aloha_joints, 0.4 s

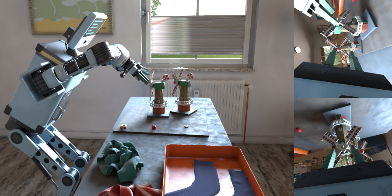R joints 149 3 -102 96 -111 81 -82, 571 58 221, 72 -2 -69, 3 100 0, 49. L joints 133 76 -103 122 -92 12 -104, 562 228 216, 68 -68 -26, 2 37 -93, 38. Torso joints 325. Base. Camera 730 -1661 573, -9 96 -26, 100 9 -1
[2.326, 1.333, -1.802, 2.134, -1.601, 0.202, -1.808, 0.35, 2.597, 0.049, -1.789, 1.673, -1.941, 1.405, -1.426, 0.45, 0.325, 0.000, 0.000, 0.000]

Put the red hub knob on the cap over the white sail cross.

[2.326, 1.332, -1.802, 2.134, -1.604, 0.203, -1.805, 0.35, 2.632, 0.068, -1.717, 1.705, -1.848, 1.478, -1.332, 0.42, 0.325, 0.000, 0.000, 0.000]
